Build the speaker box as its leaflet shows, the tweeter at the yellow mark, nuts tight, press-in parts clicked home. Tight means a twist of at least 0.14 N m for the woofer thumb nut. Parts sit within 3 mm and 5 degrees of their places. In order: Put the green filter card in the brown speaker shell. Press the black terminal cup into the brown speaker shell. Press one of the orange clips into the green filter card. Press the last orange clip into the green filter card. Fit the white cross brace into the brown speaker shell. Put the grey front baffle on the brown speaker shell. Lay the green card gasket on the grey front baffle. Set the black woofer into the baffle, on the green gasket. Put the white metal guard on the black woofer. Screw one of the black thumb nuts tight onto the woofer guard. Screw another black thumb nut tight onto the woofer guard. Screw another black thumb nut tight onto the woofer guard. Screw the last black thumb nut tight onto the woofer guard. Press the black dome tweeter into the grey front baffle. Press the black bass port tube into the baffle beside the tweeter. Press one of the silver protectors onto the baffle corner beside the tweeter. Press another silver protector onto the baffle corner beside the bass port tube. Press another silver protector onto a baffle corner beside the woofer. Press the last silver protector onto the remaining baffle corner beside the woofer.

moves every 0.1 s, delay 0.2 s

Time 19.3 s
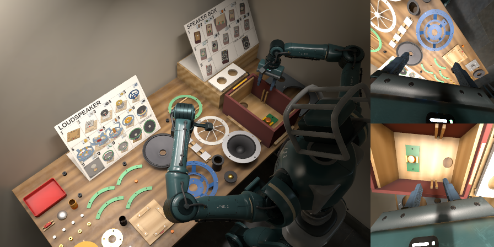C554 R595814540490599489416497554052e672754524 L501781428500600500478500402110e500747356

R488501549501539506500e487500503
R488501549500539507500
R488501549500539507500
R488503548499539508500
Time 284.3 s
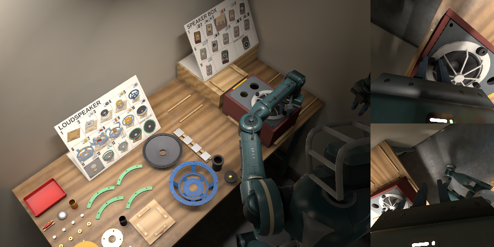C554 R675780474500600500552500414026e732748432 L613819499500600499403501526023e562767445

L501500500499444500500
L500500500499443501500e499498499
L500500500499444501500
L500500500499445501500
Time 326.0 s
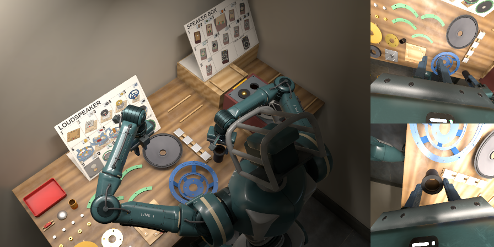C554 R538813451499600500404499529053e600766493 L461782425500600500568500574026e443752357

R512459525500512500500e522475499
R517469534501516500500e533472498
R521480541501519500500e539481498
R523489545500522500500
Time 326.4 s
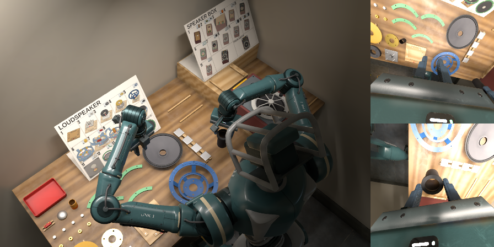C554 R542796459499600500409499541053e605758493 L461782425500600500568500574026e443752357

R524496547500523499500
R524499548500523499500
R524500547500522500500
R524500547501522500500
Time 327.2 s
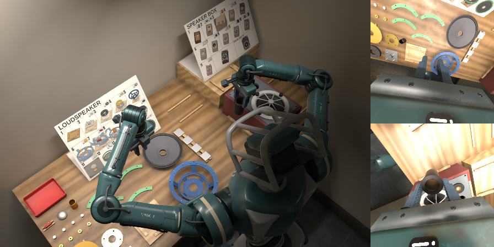C554 R563791501500600500457500590053e634758491 L461782425500600500568500574026e443752357

R524500547501522500500e509499497
R524500547501522500500e504500499
R524500547500523500500
R523501547500523500500
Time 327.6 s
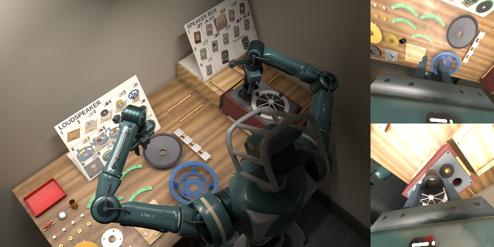C554 R574792522500600501489499599053e638758490 L461782425500600500568500574026e443752357

R523504546501522500500
R520508542501519499500
R513515528501513499500
R506520514501506500500
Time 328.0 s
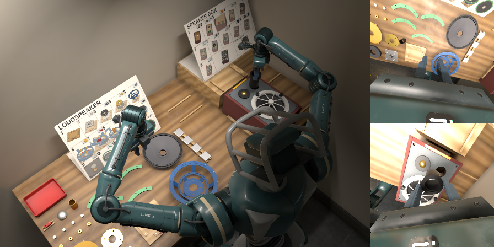C554 R584793541500600500522500598053e635759491 L461782425500600500568500574026e443752357

R501515504501502500500
hold
hold
hold
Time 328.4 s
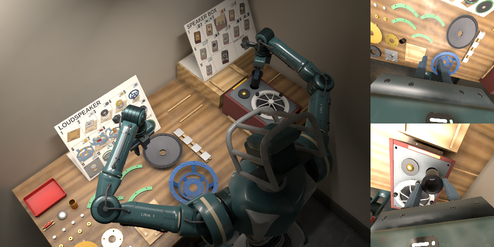C554 R585799545500600501528499596053e635761491 L461782425500600500568500574026e443752357

R500505500
R500511500501500501500
R500513500
R500510500
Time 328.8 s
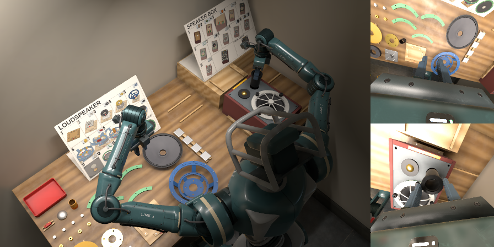C554 R585801545500600501528499596053e636762491 L461782425500600500568500574026e443752357

R500506500
hold
hold
hold
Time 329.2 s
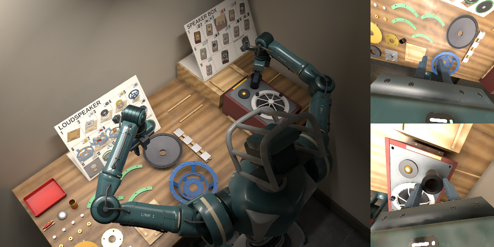C554 R585804545500600501528499596053e637763491 L461782425500600500568500574026e443752357

R500509500
R500518500
R500524500
R500524500
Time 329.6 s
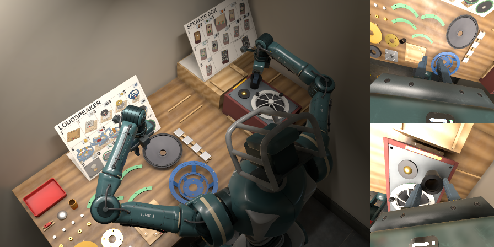C554 R585808544500600502528498596053e638765491 L461782425500600500568500574026e443752357

R500522500
R500519500
R500515500
R500512500
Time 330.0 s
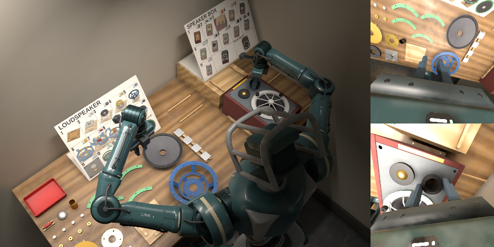C554 R585817545500600502528498596053e638767491 L461782425500600500568500574026e443752357

R499512500
R499514500
R499514500
hold
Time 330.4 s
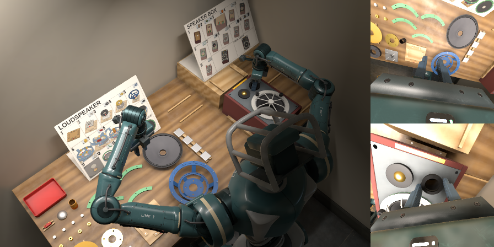C554 R586819544499600503528498596053e639769491 L461782425500600500568500574026e443752357

R500507500
R500502500e501496499
R500498500
R499495500
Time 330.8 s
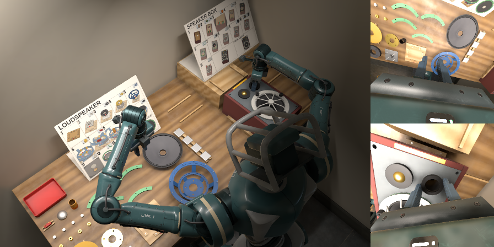C554 R585819544500600503528498596053e639769491 L461782425500600500568500574026e443752357

R499494501
hold
hold
R499494500500500501510
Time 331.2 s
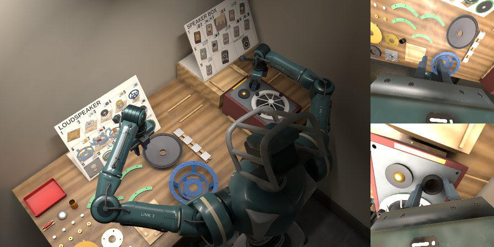C554 R585819544500600502528498596053e639768491 L461782426500600500568500574026e443752357

hold
R500497500
hold
R498494498499499500489
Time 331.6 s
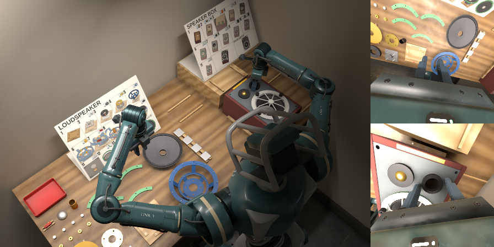C554 R585818545499600502528498596063e639767491 L461782425500600500568500574026e443751357

R493482495500497500500
R482478488500494500500
R469486477500489500500
R460494470499485499500
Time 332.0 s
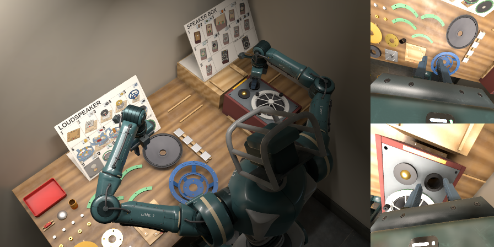C554 R582812542499600502523498597052e637765492 L461782425500600500568500574026e443751357

R457498469499484499500
R455500469500484500500
R456501468500484500500
R457500468499484500500
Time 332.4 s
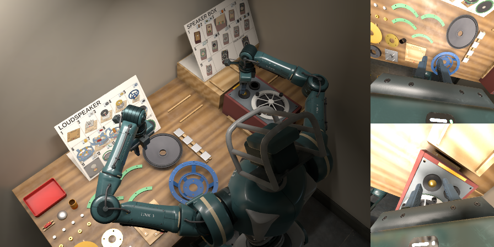C554 R563810529500600501500499600052e629765493 L461782425500600500568500574026e443751357

R456500468499484500500e469496503
R456501468500484500500e467496502
R456500468500483500500e466497500
R456500468499483501500
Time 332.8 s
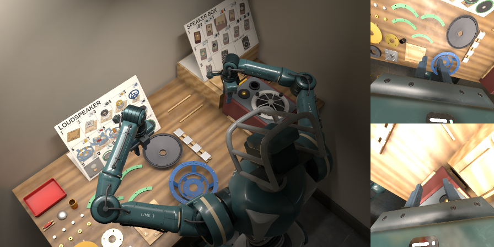C554 R547811517500600501479499598052e620764494 L461782425500600500568500574026e443752357

R456500469499484500500
R456501469500484500500
R456502468500484500500
R458507469499485500500
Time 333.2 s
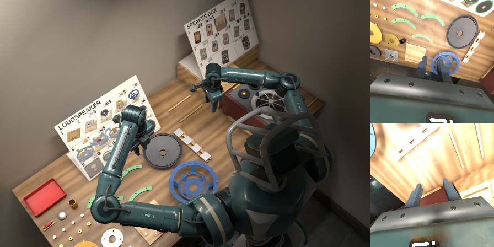C554 R528810503500600500456500590052e604763494 L461782425500600500568500574026e443752357

R460516471499485500500
R466528476500487501500
R474539481500490501500
R484547488500494501500
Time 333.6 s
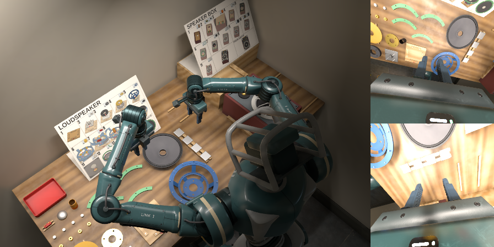C554 R508817489500600500435500576052e583766488 L461782425500600500568500574026e443752357

R492552494
R497546498
R499537499500500500500
R500524500
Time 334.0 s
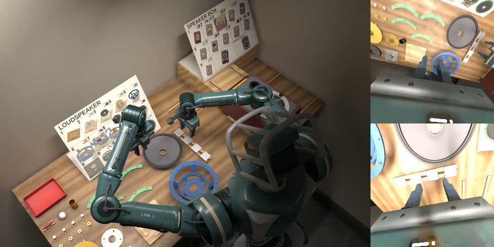C554 R504838485500600500431500572052e578777486 L461782425500600500568500574026e443752357

hold
R500501500
hold
hold
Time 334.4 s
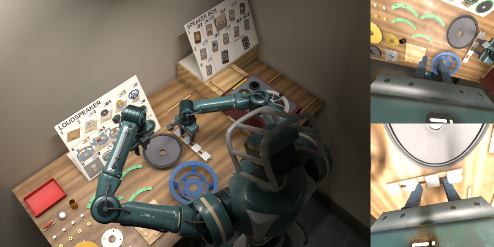C554 R504844485500600500431500572052e578780485 L461782425500600500568500574026e443752357

R501508501
R502515502501501501500
R502517502
R501514501
R500509500
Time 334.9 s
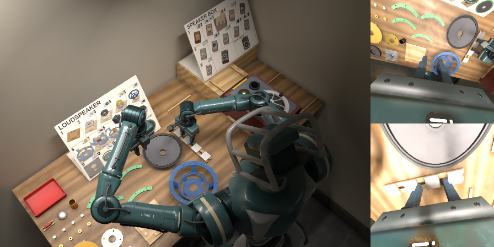C554 R504847486500600501431499573052e578781485 L461782425500600500568500574026e443752357

hold
hold
R500499500500500500460
R500499500500500500460
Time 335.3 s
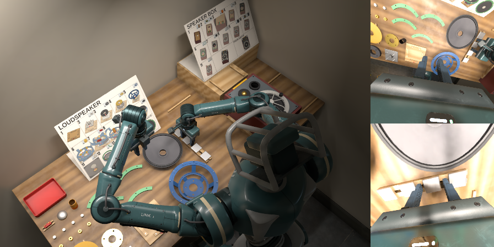C554 R504851486500600501431499573052e578783485 L461782425500600500568500574026e443752357

R500500500500500500460
R500500500500500500460
R500499500
R500491500
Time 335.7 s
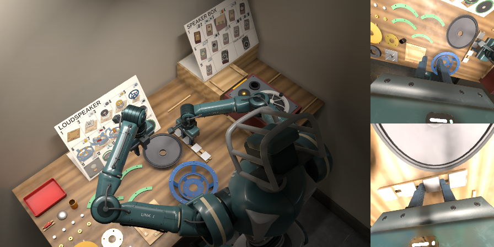C554 R504851486499600501431499573039e578783485 L461782425500600500568500574026e443752357

R500482500
R500478500
R500482500
R500489501
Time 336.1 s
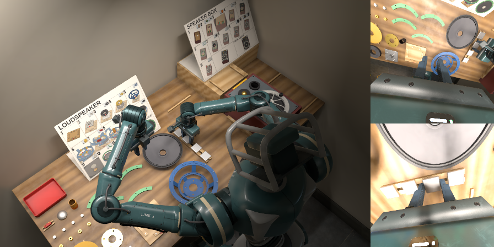C554 R504846486499600501431499573039e579780485 L461782425500600500568500574026e443752357

hold
hold
hold
R501486501
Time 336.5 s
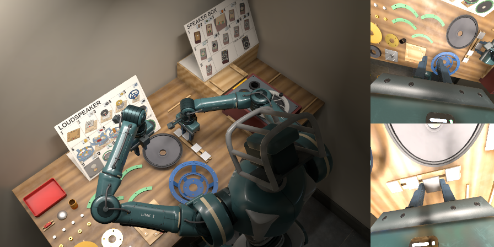C554 R504842486499600501431499573039e579779486 L461782425500600500568500574026e443752357

R504471503
R512462511
R521462518
R530469526
